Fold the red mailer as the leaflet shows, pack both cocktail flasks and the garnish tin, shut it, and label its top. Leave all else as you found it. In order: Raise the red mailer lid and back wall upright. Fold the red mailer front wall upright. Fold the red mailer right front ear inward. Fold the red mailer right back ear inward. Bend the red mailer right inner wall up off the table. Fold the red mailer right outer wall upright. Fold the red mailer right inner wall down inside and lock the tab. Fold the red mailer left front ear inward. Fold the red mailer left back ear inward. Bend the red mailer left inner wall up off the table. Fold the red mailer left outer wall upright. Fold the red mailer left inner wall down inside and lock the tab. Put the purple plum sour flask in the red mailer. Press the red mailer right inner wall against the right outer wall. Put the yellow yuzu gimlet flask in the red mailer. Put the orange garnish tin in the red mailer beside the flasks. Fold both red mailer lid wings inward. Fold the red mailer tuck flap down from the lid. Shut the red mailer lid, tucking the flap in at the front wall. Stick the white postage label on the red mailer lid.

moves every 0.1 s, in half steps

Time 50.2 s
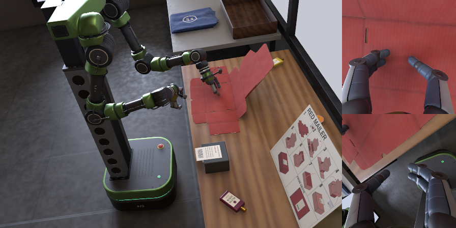C542 R470796601523588542459548422039t500471646i512528646m488527646e365769563 L524805626539592507501507400040t500526643i512474645m488465645e422772667

Lt500502501i500496501m500505501
Lt500507502i500494501m500503502
Lt500508502i500494501m500501502
Lt500509502i500495500
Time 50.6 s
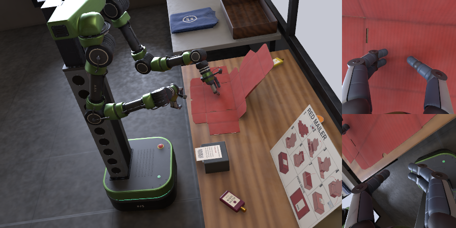C542 R470796601523587543459549423039t500471646i512528646m488527646e365769563 L524805627539592508501508400042t500526643i512468646m488465645e422772666

Lt500510502m500499501
Lt500510502i500497500
Lt500510502
hold
Lt500510502i500499500m500498501
Lt500510502m500498502
Li500499500
Lt500510502
Lt500510502
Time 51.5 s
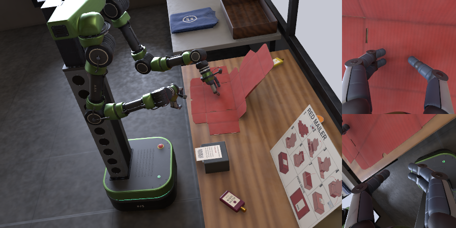C542 R470796601523587543459549423039t500471646i512528646m488527646e365769563 L524805627539592507501507400047t500528643i512464646m488465645e422772667

R505502501499504503500 L494512501
R515506505498510508500 L496492500
R523510507497514511500 L504478500
R527510510497518511500 L521470500
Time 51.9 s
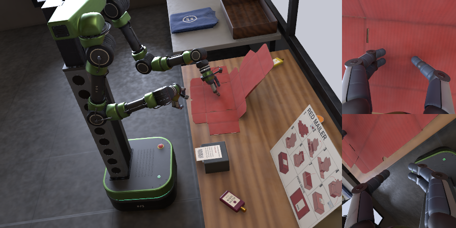C542 R473798602521589541452546425039t500471646i512528646m488527646e367770562 L524803626538592507501507400056t500537645i512464646m488463647e422772666

R525510511497518511500 L535474500500498500500t500503500i500499500m500499500
R525508511497518511500 L545490502
R525510511498518513500 L540508502500498500500t500501500
R527510510498518513500 L524522502
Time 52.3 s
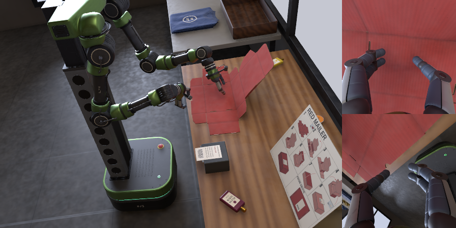C542 R478800604519591537441540430039t500471646i512528646m488527646e372771560 L531802627537593507502507400059t500539645i512463646m488463647e429769665

R527516510497518511500 L508532502
R525526511496518509500 L500534500
R521528508498514508500 L497526499
R519518505 L497526502
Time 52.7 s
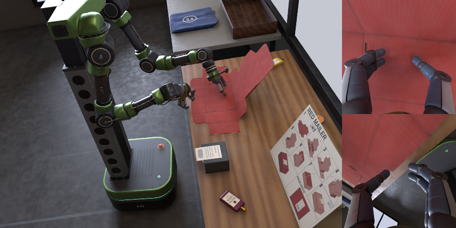C542 R482804605517593534432536436039t500471646i512527646m488527646e377772560 L532805626539592507502506400058t500538645i512463646m488462646e430769665

R520508502
R519504501 Lt500502501
R514504501
R509502499 Lt500503502
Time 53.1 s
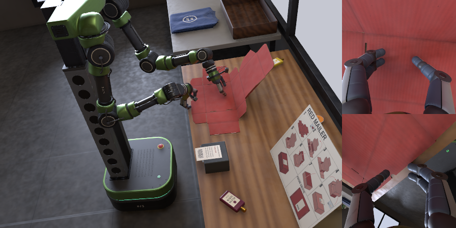C542 R485804606516593534431535436039t500471646i512527646m488527646e380773560 L532805626539592506502506400058t500537645i512463646m488461646e430769665

R506498499i500502501
R506490499 Lm500502501
R504488500i500502501
R496490500 Lt500504501
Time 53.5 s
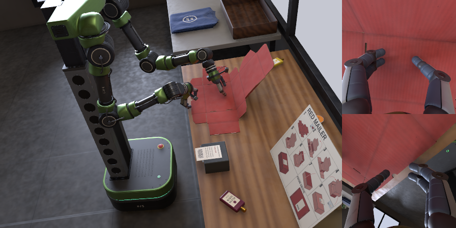C542 R486802605516593534431535437040t500471646i512530647m488527646e381773561 L532805626539592506502505400058t500537645i512463646m488462646e429769665

R488500500i500499500
R484512500 Lm500502501
R491516501i500499500 Lt500505501
R503512501
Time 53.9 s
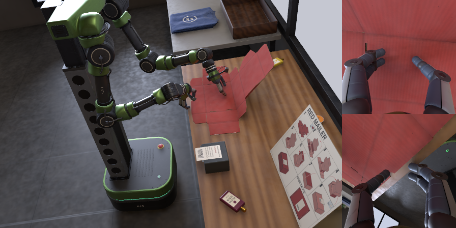C542 R483804605517593534431535436039t500471646i512528647m488527646e379773560 L532805626539592506502505400058t500538645i512463646m488462646e429769665

R512506500
R516506500
R514504501 Lm500502501
Lm500502502
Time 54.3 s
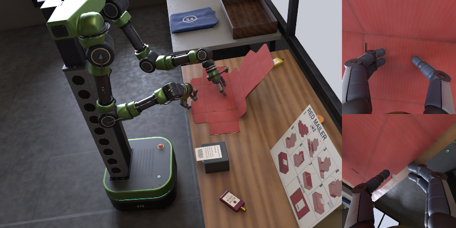C542 R485804606516593534431535436039t500471646i512527646m488527646e381773560 L532805626539592506502506400058t500538645i512463646m488462646e429769665

R507498500500500496500 Lt500505502
R506490499501500490500
R508476498501500481500 Lt500505501
R509464499500498472500
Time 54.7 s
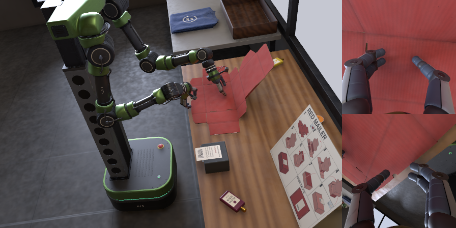C542 R486801606523591534434540437042t500471646i512532648m488527646e379773560 L532805627539592506503506400058t500538646i512463646m488463647e430769665

R513454499499496463500i500497499
R519446501499492459500i500494498 Lt500505500
R527444498499486459500i500496499 Lm500500501
R542446496498478464500i500499500 Lm500500501
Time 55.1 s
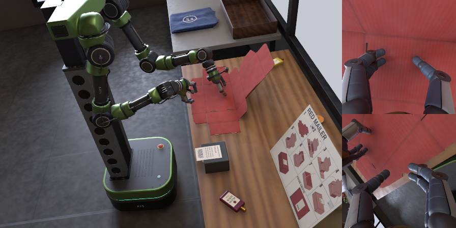C542 R490792605542584535449554433039t500471646i512528646m488527646e374771559 L532805627539592507503506400058t500539645i512463646m488463647e430769665

R562458491496472470500 Lt500505501m500499500
R583474488493468476500
R594498487494472485500
R598518485495480491500 Lt500506501
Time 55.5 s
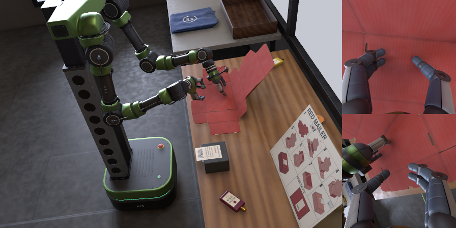C542 R504788604546579540470557424040t500471646i512528647m488527646e387774563 L532805626539592506503506400058t500538645i512463646m488463646e429769665

R585536487496488498500
R567544491
R545538494
R526526497
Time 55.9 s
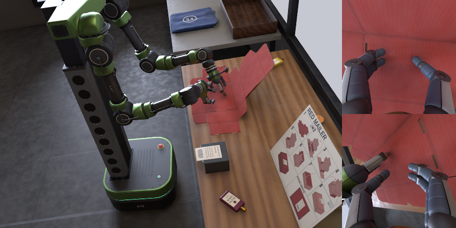C542 R515795602545579541473556422040t500471646i512528647m488527646e400775564 L532805626539592506503505400058t500538645i512463646m488463646e429769665

R512512500
hold
Lm500499501
hold
hold
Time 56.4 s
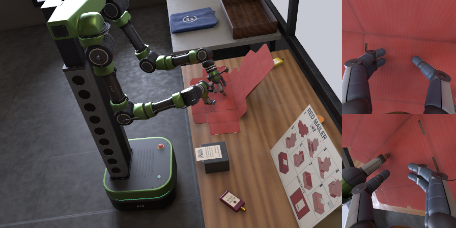C542 R516795602545579541473556422040t500471646i512528647m488527646e401774564 L532805626539592506503505400058t500538645i512463646m488463646e429769665

R479500503502510511500 Lt500507501
R453498507501520522500
R436498510501526530500
R433496509501526530500
